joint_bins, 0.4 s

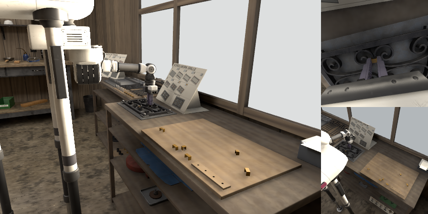R joints -81 88 95 93 91 85 -13, 690 308 33, 0 -1 -100, 2 -100 1, 16. Torso joints 621. Base. Camera 34 -1001 434, 47 84 -28, 87 -49 1

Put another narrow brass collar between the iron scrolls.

128 127 128 128 129 128 128 71 128 128 128 128
